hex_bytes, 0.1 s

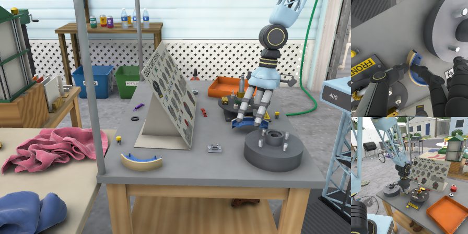R 295 496 1011, -11 98 -18, -53 -21 -82, 1, tips 0 -13 176, 30 113 167, 0 12 178, -30 114 166. Base. Camera 555, 0 44 90, 100 1 0

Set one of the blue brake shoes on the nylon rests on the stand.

7EA81C6DD800800800FFF8008008008007DC8198008008008007E9813800800800
